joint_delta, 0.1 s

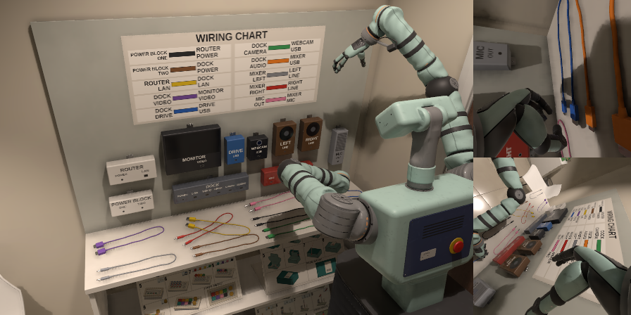R joints 142 43 -68 48 145 -117 -1, 535 -83 606, 44 -29 -85, 27 94 -18, 81, tips 13 -10 103, 18 89 104, 3 90 105. L joints 95 19 -98 83 56 -87 83, 581 -27 39, 41 49 -77, -80 60 -3, 13, tips 14 -22 91, 14 -57 92, 5 -37 62. Torso joints 200. Base. Camera -508 733 921, 82 -30 -48, -34 -94 1

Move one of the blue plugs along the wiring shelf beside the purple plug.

Rt500500500i500500500 L479487493476477520498501t500500500i500500500m500500500 B500500500
